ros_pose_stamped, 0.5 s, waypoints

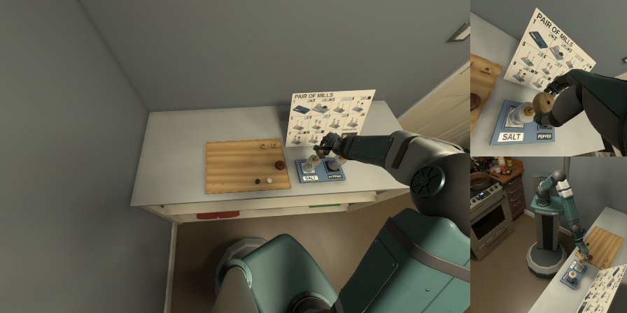R 494 392 210, 0 0 -100, 76 65 0, 48, tips 16 15 124, 24 77 125, 6 78 125. Base. Head 62 62. Camera -30 230 885, 22 42 -88, 88 -47 0
pose: {position: {x: 0.4938, y: 0.3923, z: 0.2103}, orientation: {x: -0.419, y: -0.908, z: 0.001, w: 0.002}}
gripper: {position: 0.0478}
thumb: {thumb_x: 0.0156, thumb_y: 0.0149, thumb_z: 0.1244}
index: {index_x: 0.0239, index_y: 0.0772, index_z: 0.1254}
middle: {middle_x: 0.0059, middle_y: 0.0782, middle_z: 0.1252}
base: {forward: 0.0000, left: 0.0000, turn_left: 0.000}
head: {pan: 1.083, tilt: 1.081}

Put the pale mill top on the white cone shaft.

pose: {position: {x: 0.4934, y: 0.3922, z: 0.1921}, orientation: {x: -0.418, y: -0.908, z: 0.000, w: 0.002}}
gripper: {position: 0.0329}
thumb: {thumb_x: 0.0161, thumb_y: 0.0288, thumb_z: 0.1224}
index: {index_x: 0.0229, index_y: 0.0708, index_z: 0.1245}
middle: {middle_x: 0.0066, middle_y: 0.0716, middle_z: 0.1235}
